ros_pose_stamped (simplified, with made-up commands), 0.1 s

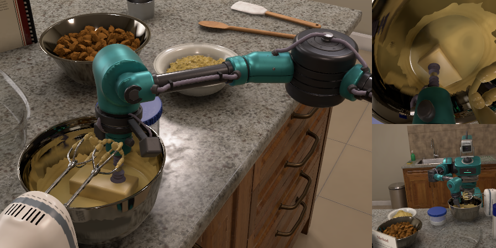R 589 -67 49, 0 17 -99, 18 97 17, 0. Camera 177 399 603, 42 -69 -59, -86 -51 -1
pose: {position: {x: 0.5894, y: -0.0674, z: 0.0494}, orientation: {x: -0.092, y: -0.992, z: -0.084, w: 0.008}}
gripper: {position: 0.0000}

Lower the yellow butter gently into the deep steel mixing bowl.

pose: {position: {x: 0.5892, y: -0.0660, z: 0.0458}, orientation: {x: -0.092, y: -0.992, z: -0.084, w: 0.008}}
gripper: {position: 0.0400}
